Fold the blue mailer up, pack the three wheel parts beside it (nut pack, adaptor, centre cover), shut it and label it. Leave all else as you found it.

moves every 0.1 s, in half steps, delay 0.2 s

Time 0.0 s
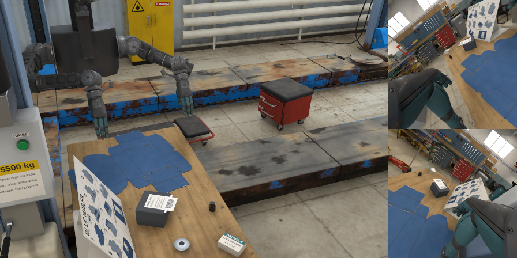C530 R404709604499600500532500405096t515488623i521606624m504606625r487607622e307671644 L488715670500600500468500595096t515512623i521394624m504394625r487393622e488705775

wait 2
R501502503503500499500
R504506508506500496500
R507512515511498493500
R510514521514498490500e494508500
R512516526517498489500e494508500
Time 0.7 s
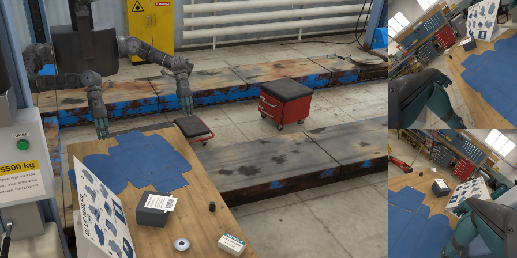C530 R405710606502600504533503406096t515488623i521606624m504606625r487607622e307672644 L488715670500600500468500595096t515512623i521394624m504394625r487393622e488705775

R514518533522500487500e494510500
R515520540528500482500e489516500
R518518545531498479500e485518501
R520516550534500478500e485516501
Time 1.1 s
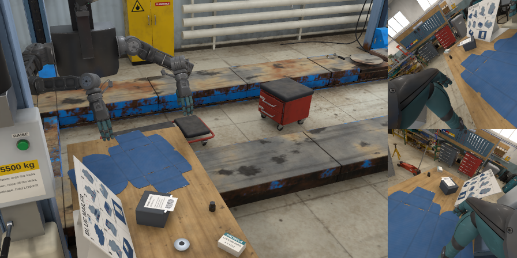C530 R409714613513597521535515407096t515488623i521606624m504606625r487607622e305674644 L488715670500600500468500595096t515512623i521394624m504394625r487393622e488705775

R521512552538502478500e487520502
R522506557543504475500e484524503
R522498561546504472500e482528504
R522492561549506471500e482526504
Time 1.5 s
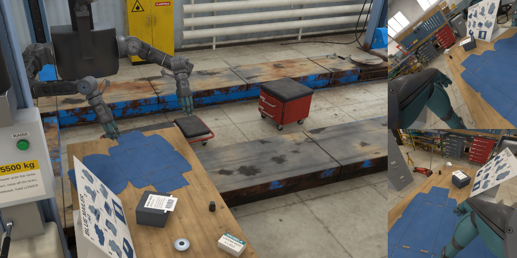C530 R414716626529584546538534414096t515488623i521606624m504606625r487607622e302679644 L488715670500600500468500595096t515512623i521394624m504394625r487393622e488705775

R521484559553510471500e479526505
R518472556559512468500e479528505
R516464549563514468500e476528506
R513454539567516469500e476530508
